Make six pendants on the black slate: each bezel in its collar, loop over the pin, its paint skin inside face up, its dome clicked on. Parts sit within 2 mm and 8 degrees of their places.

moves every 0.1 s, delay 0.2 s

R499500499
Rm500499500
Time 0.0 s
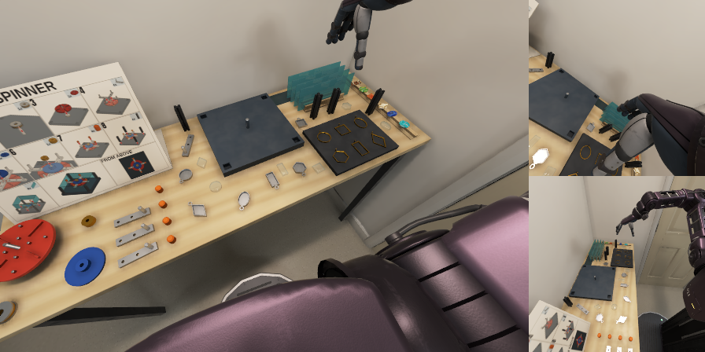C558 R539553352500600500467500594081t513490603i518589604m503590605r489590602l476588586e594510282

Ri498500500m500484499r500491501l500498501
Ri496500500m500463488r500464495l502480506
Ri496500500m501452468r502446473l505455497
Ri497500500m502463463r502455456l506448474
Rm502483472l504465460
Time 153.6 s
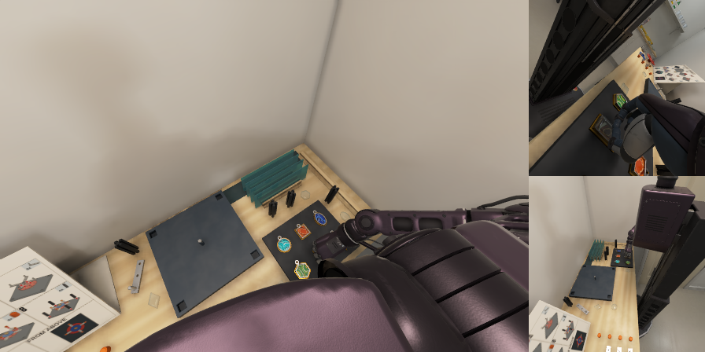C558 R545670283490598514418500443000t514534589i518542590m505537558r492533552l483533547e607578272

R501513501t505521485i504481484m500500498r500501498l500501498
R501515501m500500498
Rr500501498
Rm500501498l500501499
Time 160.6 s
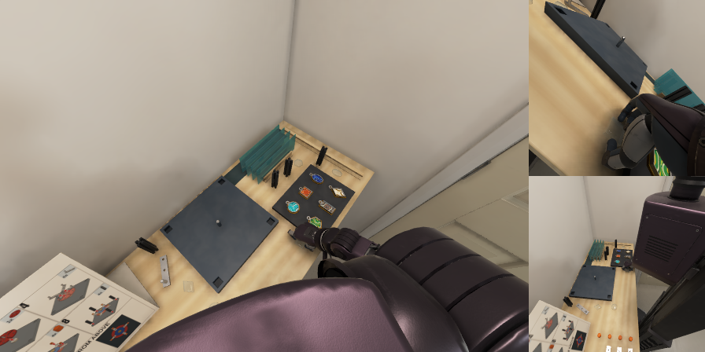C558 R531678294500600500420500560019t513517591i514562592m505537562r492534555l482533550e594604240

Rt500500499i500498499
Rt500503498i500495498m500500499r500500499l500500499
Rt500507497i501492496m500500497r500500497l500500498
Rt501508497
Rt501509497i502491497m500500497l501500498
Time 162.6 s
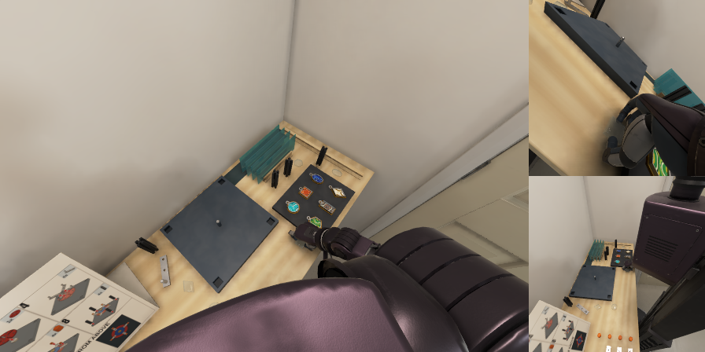C558 R532676294500600500420500560015t514520590i515558592m505538553r491535548l482534543e594603241

R507478549
R508486554500502500500
R509492556500502500500
R509494555500502500500
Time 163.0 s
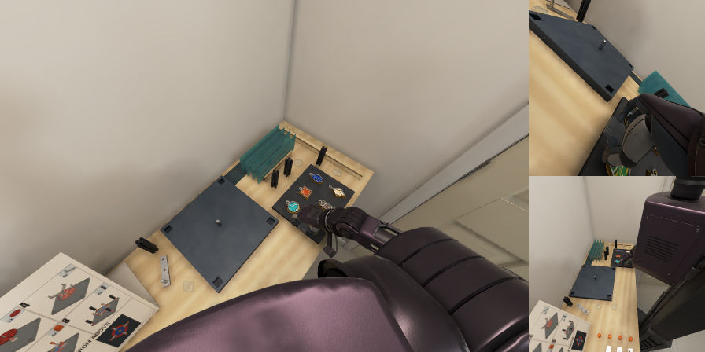C558 R534665306500600500421500561015t514520590i515558592m505538553r491535547l482535543e598599250

R509498552500502500500e491501534
R508502546
R505507534
R502510522501501500500
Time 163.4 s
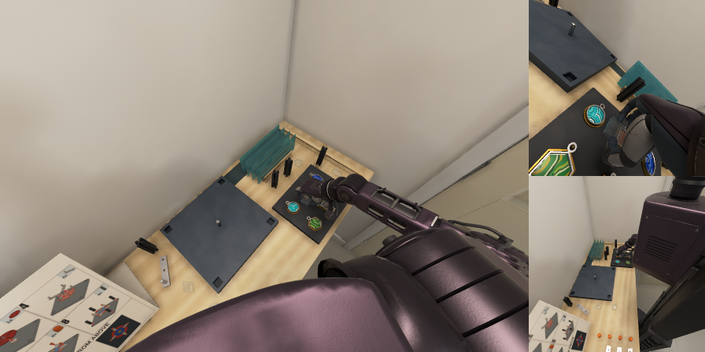C558 R538663328500600500423500564015t514520590i515558592m505538553r491535547l482535543e597598266

R500508510
R500503503
hold
hold
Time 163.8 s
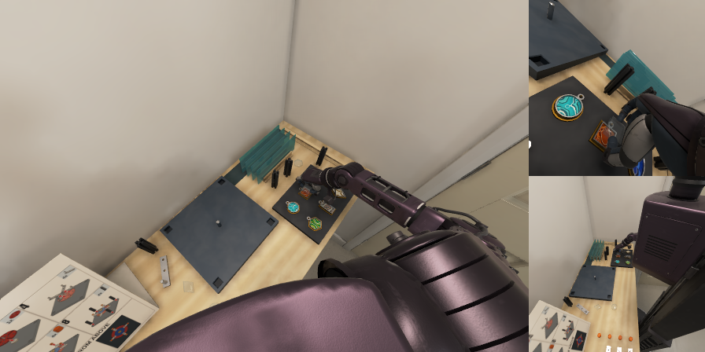C558 R539666338499600500424500564015t514520590i515558592m505538553r491535547l482535543e592601272

hold
hold
R499499499
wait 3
R500507499
R500514499
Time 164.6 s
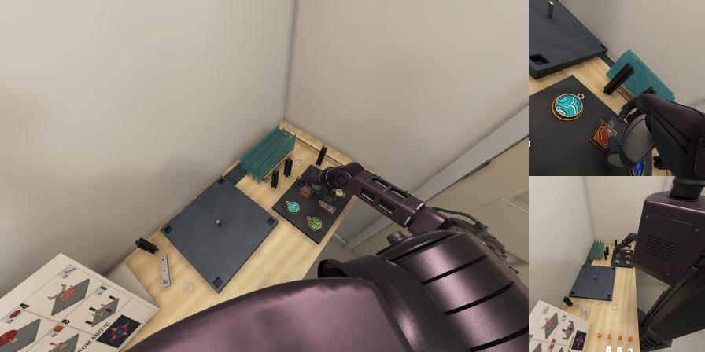C558 R539666338500600500424499565015t514520590i515558592m505538553r491535547l482535543e592601272

R499515499
R499510500t502509497r500501500
R499505500
R499502500t501507498i500493497
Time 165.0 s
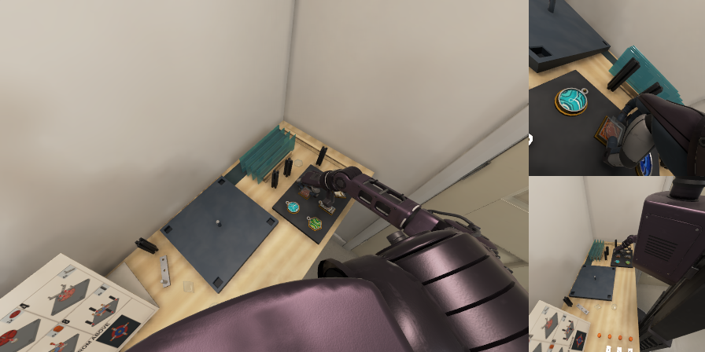C558 R539671338500600500424499565015t514520590i515558592m505538553r491535547l482535543e591603272

Rt500502499i500498499
Rt499499500i500501500r500499500
Rt499497500i500503500
Rt499497500
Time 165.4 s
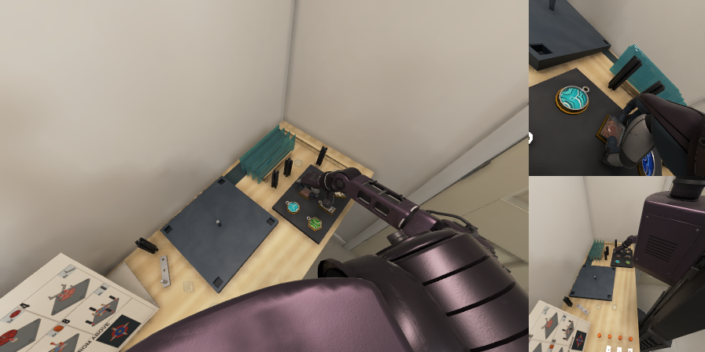C558 R540672338499600500424499565015t515520591i514558591m505538553r492536547l482535543e590603272

Ri500503501
Ri500503501
R499497500i500504501
R499493500
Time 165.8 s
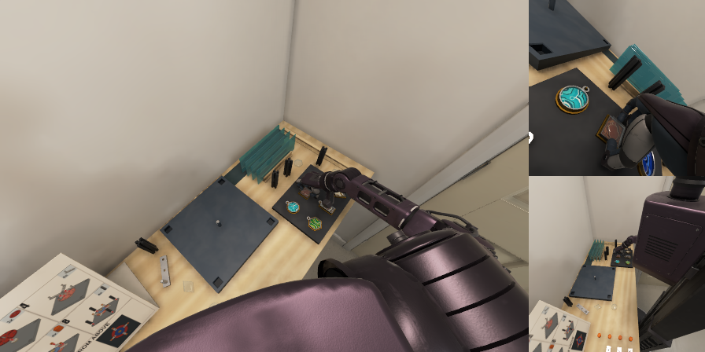C558 R540672338499600500424499565018t514517591i515559591m505538553r492535547l482535543e590603272

R499491501m500500501r500500501l500500501
R500491500i499500500m500499504r500500503l501498502
R500494500m500498506r500499503l500498504
Rm500499506r500499506l500499503
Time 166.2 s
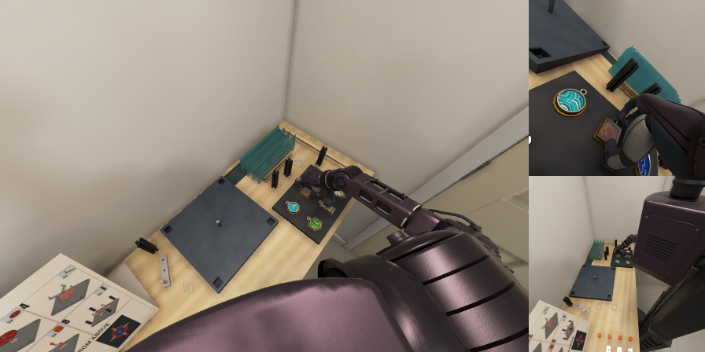C558 R540669338500600500424499565021t514517591i515562592m505538553r492535548l482535543e591602272

Rm500500505l500500502
Rt500505500i500495500m500500504r500500505l501500504
Rm500500503
Ri501495500
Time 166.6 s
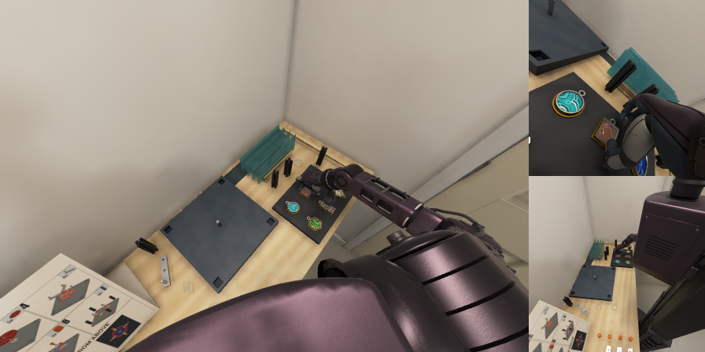C558 R540668338500600500424499565020t514517591i514562592m505536560r492534554l482533546e592602272

Ri501495500l500500501
Rt501501500i501495500
Rt500502500i500495500
Rt500503500i500495500
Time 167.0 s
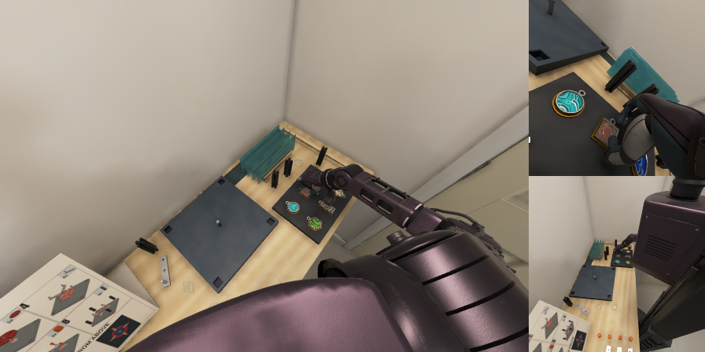C558 R540668338500600500424499565011t514522591i515555592m505536562r492534556l482533550e592602272

Rt500504500i500495500
Ri501495500
Rt501503500i501495500
Rt500503500i500495500
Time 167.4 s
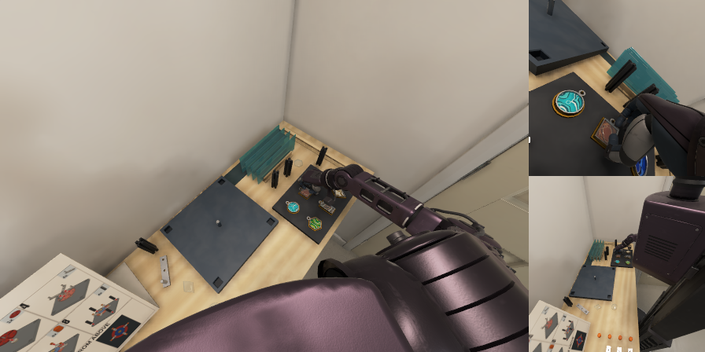C558 R540668338500600500424499565005t514525591i515549592m505536562r492534556l482533550e592602272

Rt500503500i500495500
Rt500504499i500496499
Rt500505499
Rt500505500
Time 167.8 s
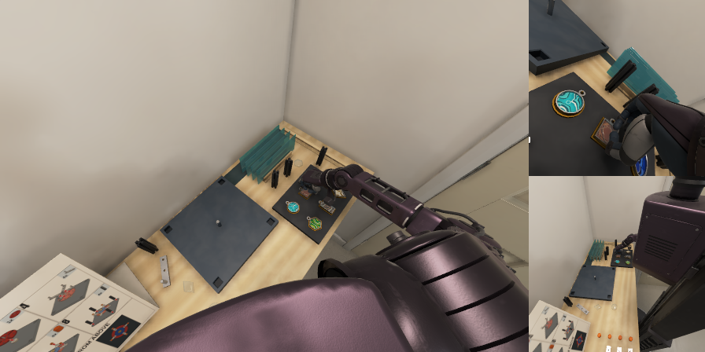C558 R540668338500600500424499565000t514528591i516544592m506536562r492534556l482533550e592602272

R499503500t500504500
R499506500t500504500
R499506499t500500499
R499503499t501502498i501497498m500500499r500500498l500500499
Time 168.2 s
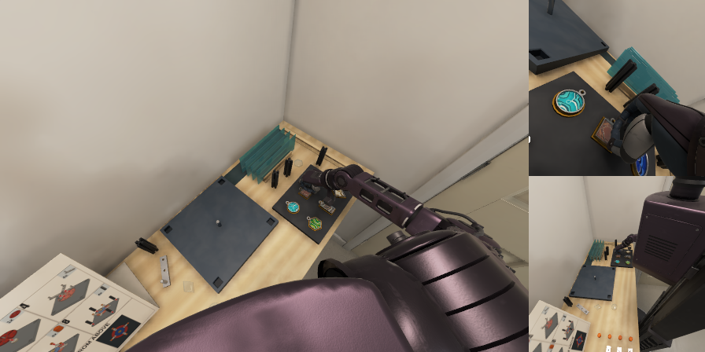C558 R540669338500600500424499565000t514533591i516543592m506536562r492534556l482533550e592602272

Rt501505497i501494497m500500498l500500498
R499503499499500499500t502508496i502492496m500500497r500500497
Rt501508496m500500497l501500498
Rm500500497r500500498l501501498
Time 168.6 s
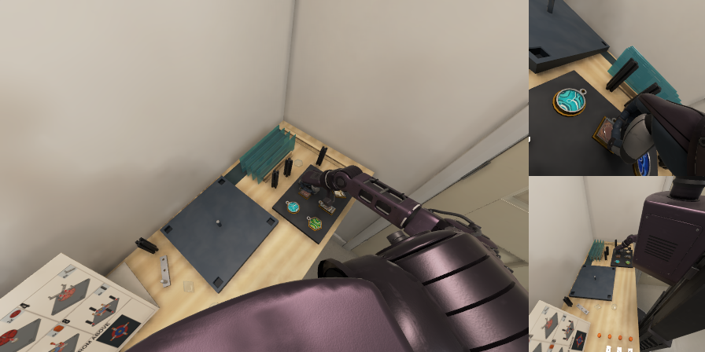C558 R540670339499600501424499565000t515533590i516542590m506536561r492534554l482533549e591602272

Rm500500497r500500498
R500504499t502514492i503488492r500500498l500500498
R500508499t504521486i505482485m500500497r500500498l500500498
R501511499t504522484i505481483r500500498
R501515499m500500498r500500498l500500498
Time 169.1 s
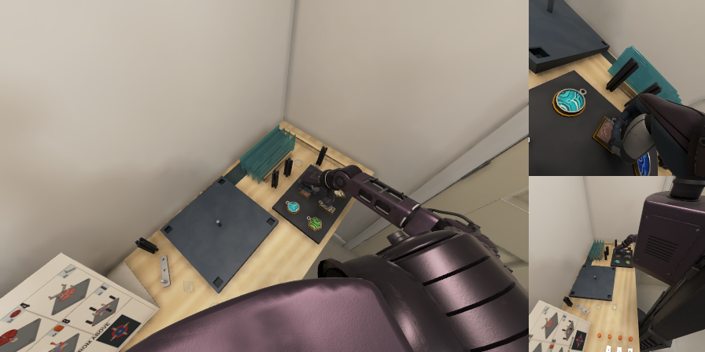C558 R540670339500600500424500565000t515533590i516541590m506537557r492534551l483534546e591602273

R501516499m500501498r500500498l500501499
R501515499499500499500r500501498l500501499
Rl500501499
hold
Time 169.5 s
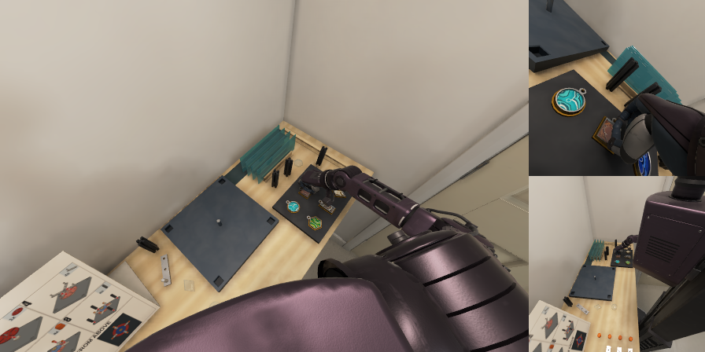C558 R540671340499600501424498565000t515533589i517541590m506537554r492534549l482534544e591603274

R501515498m500500499r499501499
R501513498
R501504498
R501494500498502499500i505482484
R500489508498510500500t502514492i502489491m500500502r500500501l500500501
R499486517498520502500t500497499i499507499m500500505r500499505l500499502
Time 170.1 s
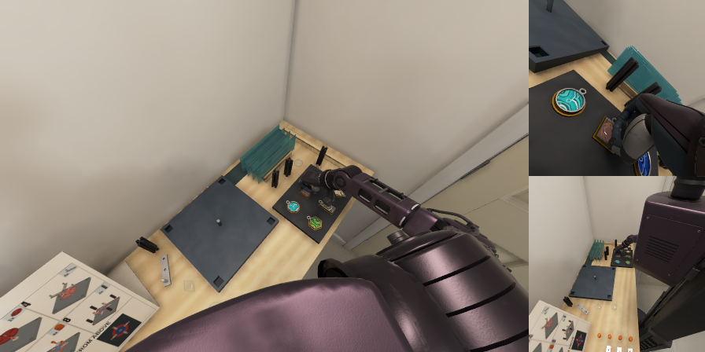C558 R540670339499600500424499565000t515534590i516541590m506538553r491536547l482535543e591603273

R496490522498527502500t499483502i497521501m499500507r500499504l501498506
R496493525498531503500t499481501i497522501m499501506r500499506l500499504
R496495527499532503500
R497496528499532503500m500499503r500499503l500500501
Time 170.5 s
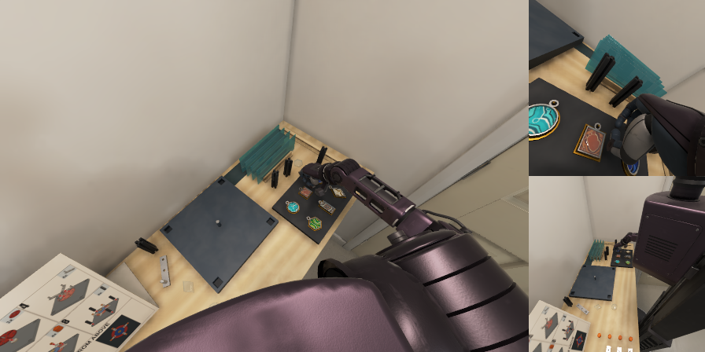C558 R539666346497600498445500584006t514527590i515553591m505537558r491535551l482533547e588605272

R497496528499532503500t500497500r500500502l500500501
R497496527500533504500
R497497527500533504500l500500501
R497499527501532504500
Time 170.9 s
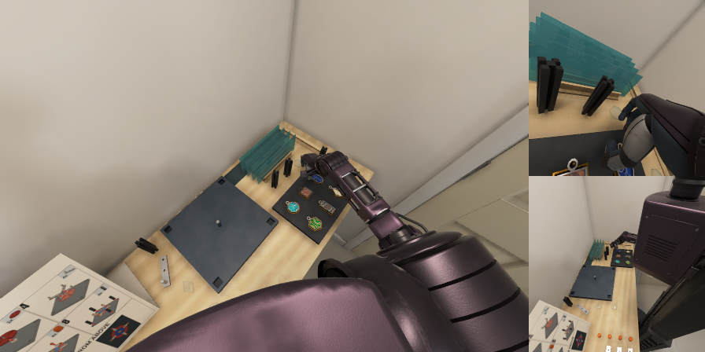C558 R538664357490600498487501599022t514515591i513564591m505537562r491534555l482533548e576614273

R497503525501530503500l501500501
R497507523501527502500
R497509518501521502500
R497509512501515501500
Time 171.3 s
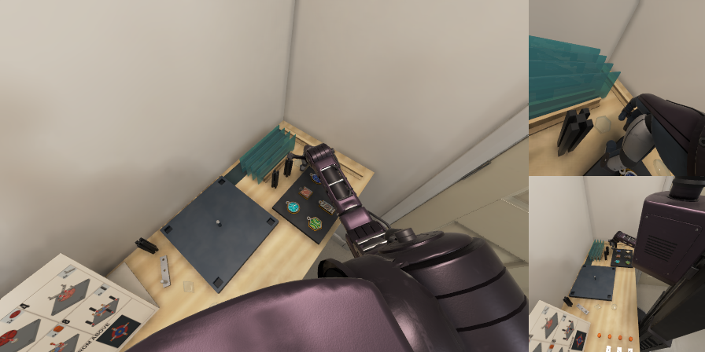C558 R537665367485599504530500595023t514515591i513564591m505537562r491534556l482533549e560620278

R499506506501508500500
hold
hold
R499500499500500500500
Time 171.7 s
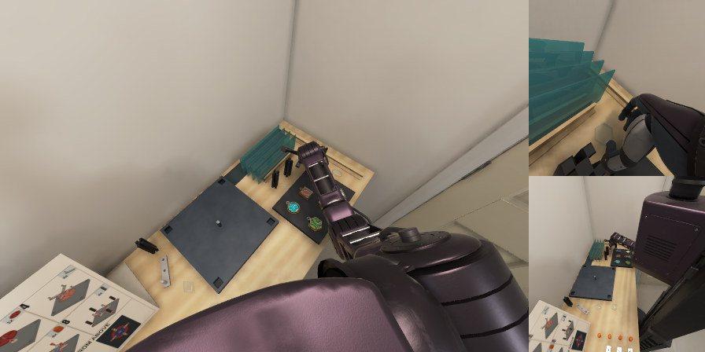C558 R537668372485599508547500588023t514515591i513564591m505537562r491534556l482533550e551620282

hold
hold
R499507502501497500500
R499515504501494500500
R499519505500494500500
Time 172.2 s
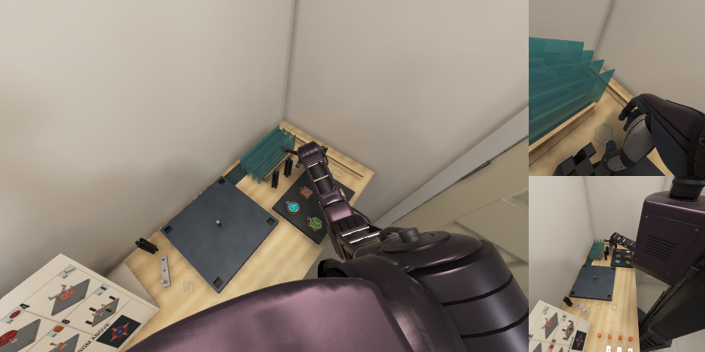C558 R537668372485598508547500588023t514515591i513564591m505537562r491534556l482533550e550620282

R498518504500496500500
R497515502500498500500
R497512500
R498507499
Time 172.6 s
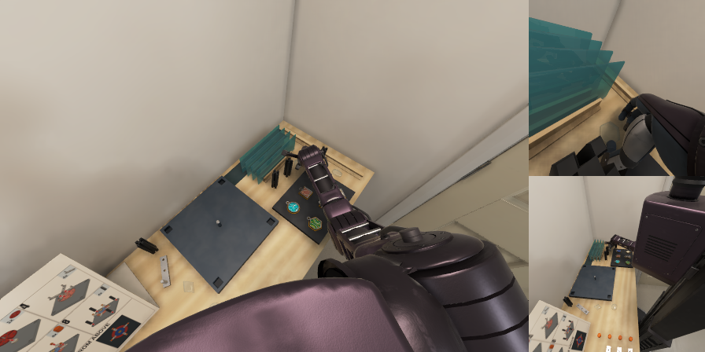C558 R537674374484598507541500591023t514515591i513564591m505537562r491534556l482533550e550619284

hold
hold
Rt500505500i500495500
hold
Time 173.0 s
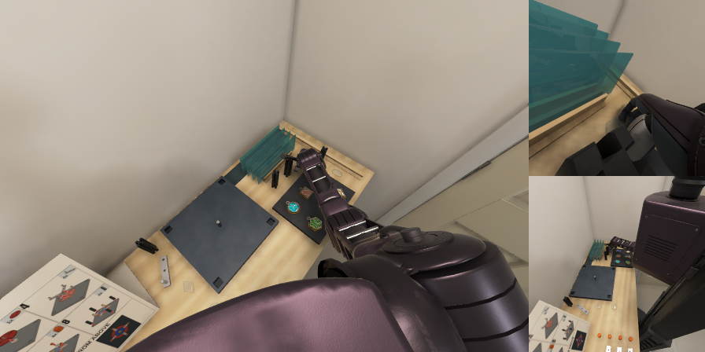C558 R536678374484598507540500592023t514515591i513564591m505537562r491534556l482533550e549619285

hold
Rt500499500i500499500
Rt500503499i500496499m500500499r500500499l500500499
Rt500506498i501493498m500500497r500500497l500500498
Rt500508497i501492497
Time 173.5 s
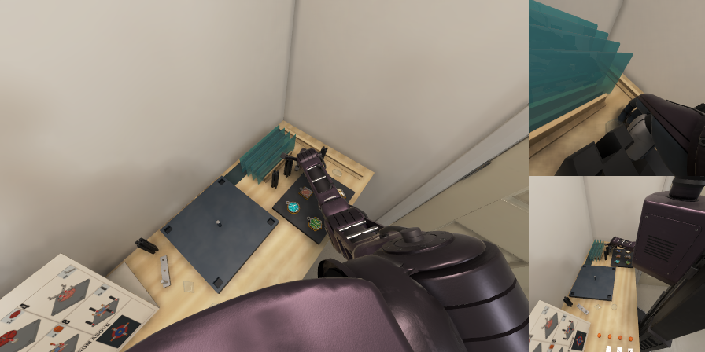C558 R536678374484598507540500592018t514518591i514561592m505537562r491534556l482533550e549619285

Rt501508498i502491497m500500497l501500498
Rt501509498m500500497r500500498l501500498
Rr500500498
Rm500500497r500500498l500500498
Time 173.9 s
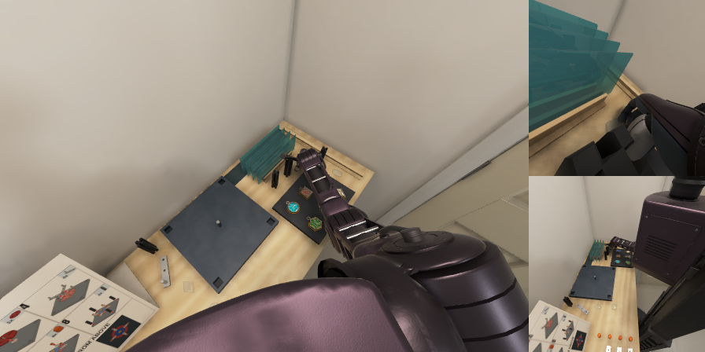C558 R536678374484598507540500592017t513518590i514560591m505537559r491534553l482533548e549619285

hold
R500495496500498500500t501509497m500500498r500500498l500500498
R501487489500496500500m500500498r500500498
R503479477500493500500
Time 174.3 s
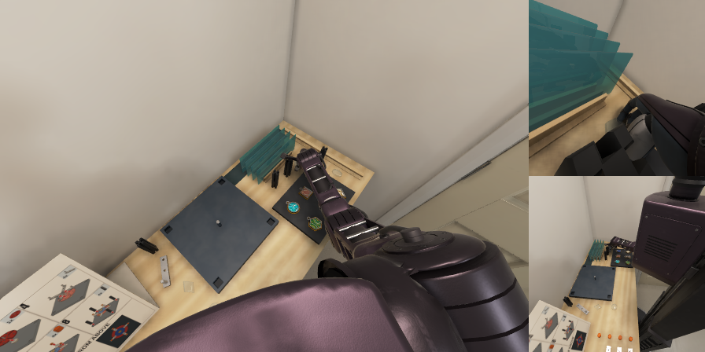C558 R536678374484598507540500592017t514518591i515560591m505537555r492534551l482533545e549619285

R504474466500489500500m500501498r500501498l500501499
R504475456500486500500
R504480451500484500500
R505486449500483500500
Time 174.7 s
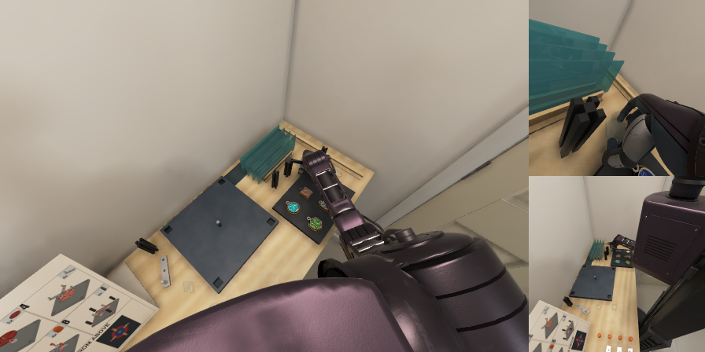C558 R538670364483598505529500596017t514519591i515560591m505537553r492534549l482534544e557621277

R506491447500483500500
R506494447499483500500t502509497r500501499l500501499
R505495446499482500500
R505495447500482501500
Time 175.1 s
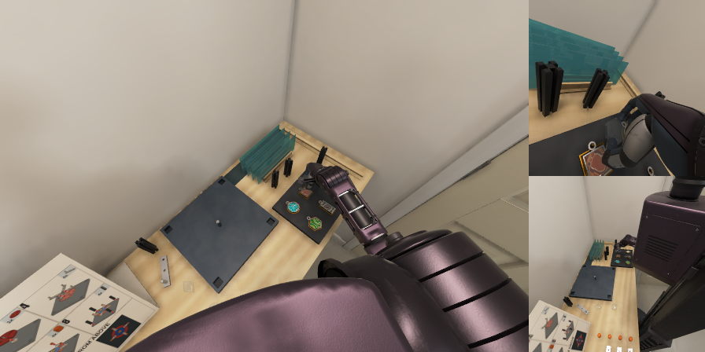C558 R540664344483599502507499600018t514519591i515560591m505538553r492535548l482534543e572620260

R506496447500482501500
R505498450499483500500
R504502453499484500500
R503507463500488500500
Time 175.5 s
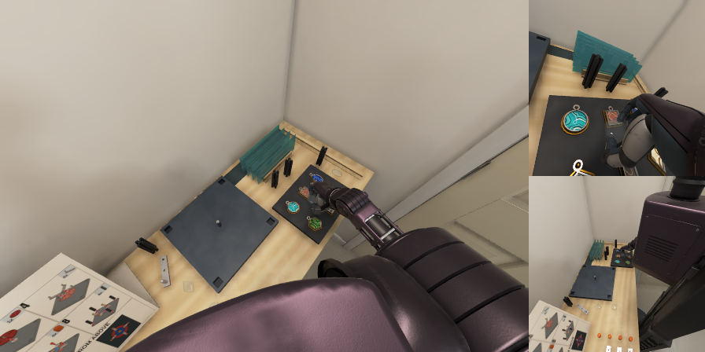C558 R542663323483599497482499598018t515519591i515560591m505538553r492536547l482535543e587611246

R502511474500492500500
R501510486500495500500
R500505495499498500500
hold
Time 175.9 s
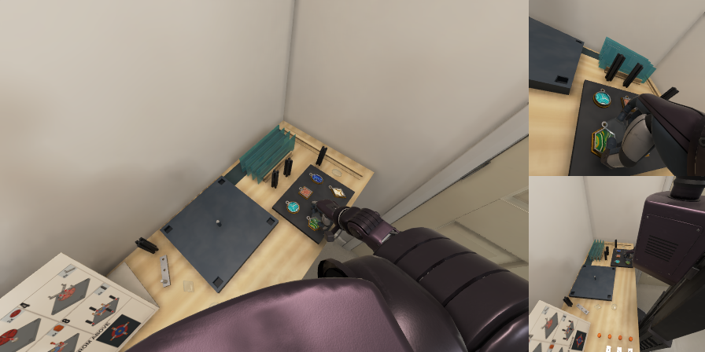C558 R544666309484599495467500595018t515519591i515560591m505538553r492536547l482535543e595602238

hold
R499500500
hold
R499504500
R499512501
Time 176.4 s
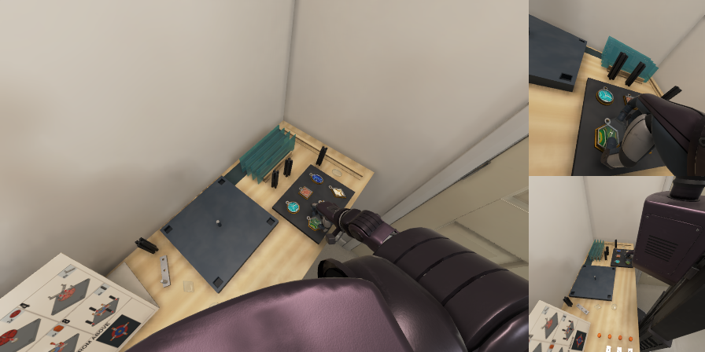C558 R544666308484598494466500594018t515519591i515560591m505538553r492536547l482535543e596601238

R499515501500501500500
R499513501
R499508500
R499504500
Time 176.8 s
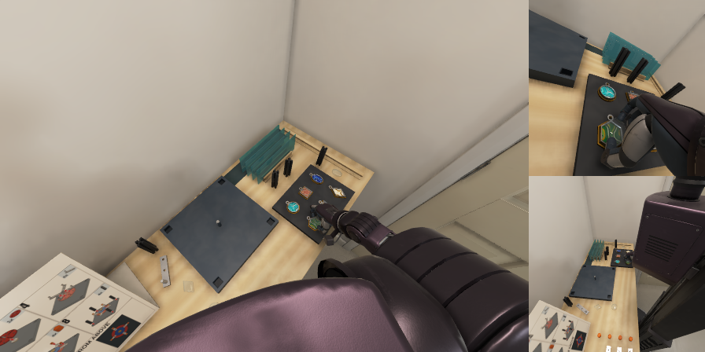C558 R544671308483598494467500594018t515519591i515560591m505538553r492536547l482535543e594603238

Rt500504499i500495499
Rt500500501i500499500
Rt500498500i500502500
Rt500496500i500504500
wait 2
